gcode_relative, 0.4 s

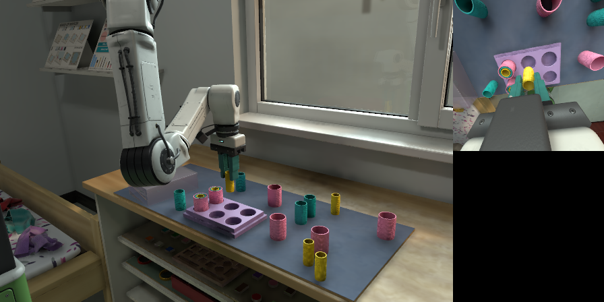R 585 -22 138, 0 0 -100, 0 -100 0, 25. Base. Camera -179 -735 549, 69 65 -31, 67 -74 -5

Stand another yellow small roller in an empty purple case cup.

G91 G1 X-0.2 Y-0.8 Z-17.9 A0.0 B0.0 C0.0 S20.2
